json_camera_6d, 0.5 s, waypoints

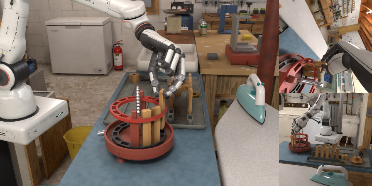R 71 -5 859, -16 96 -25, 93 6 -35, 7, tips 22 51 177, 33 80 179, 9 80 179, -14 61 80, -31 59 72. Base. Camera 538, -2 -93 -38
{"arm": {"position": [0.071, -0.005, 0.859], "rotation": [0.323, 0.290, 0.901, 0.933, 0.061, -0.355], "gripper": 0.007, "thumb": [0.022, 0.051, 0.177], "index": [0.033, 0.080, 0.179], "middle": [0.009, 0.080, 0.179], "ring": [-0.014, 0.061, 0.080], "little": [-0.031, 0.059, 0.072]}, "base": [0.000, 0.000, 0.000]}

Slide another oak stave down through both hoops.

{"arm": {"position": [0.072, 0.028, 0.872], "rotation": [0.322, 0.291, 0.901, 0.933, 0.062, -0.353], "gripper": 0.000, "thumb": [0.021, 0.054, 0.176], "index": [0.033, 0.077, 0.178], "middle": [0.009, 0.078, 0.178], "ring": [-0.015, 0.061, 0.079], "little": [-0.030, 0.059, 0.072]}, "base": [0.000, 0.000, 0.000]}
